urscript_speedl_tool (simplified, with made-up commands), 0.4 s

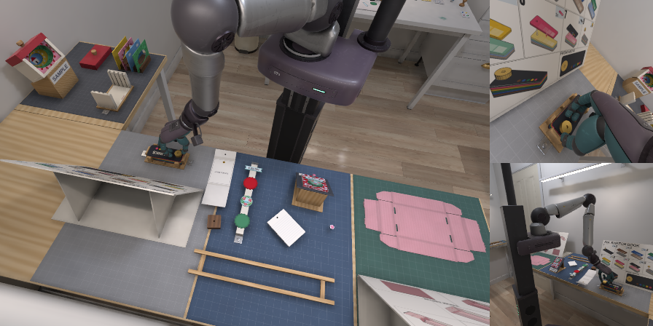R -200 733 522, -1 100 2, -99 0 -10, 29, tips 15 25 124, 24 69 125, 7 69 125, -10 40 66, -22 39 59. Base. Camera 1644, 4 83 55, 100 -4 0

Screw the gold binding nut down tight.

speedl(in_tool([0.001, -0.001, 0.000, 0.00, -0.01, -2.03]), a=5)
rq_move(178)
set_thumb([0.000, 0.000, 0.000])
set_index([0.000, 0.000, 0.000])
set_middle([0.000, 0.000, 0.000])
set_ring([0.000, 0.000, 0.000])
set_little([0.000, 0.000, 0.000])
set_base([0.000, 0.000, 0.000])
